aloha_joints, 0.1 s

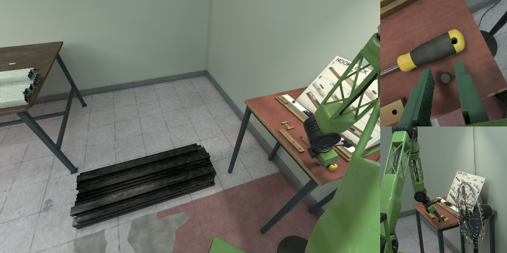R joints -1 32 140 -109 27 -15, 645 -93 879, 28 -43 -86, -84 -55 0, 29. Torso joints 595. Camera 13 230 1519, 63 31 -71, 44 -90 0
[-0.022, 0.560, 2.441, -1.901, 0.479, -0.262, 0.27, 0.595]

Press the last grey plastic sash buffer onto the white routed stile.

[-0.015, 0.589, 2.442, -1.967, 0.490, -0.197, 0.27, 0.595]
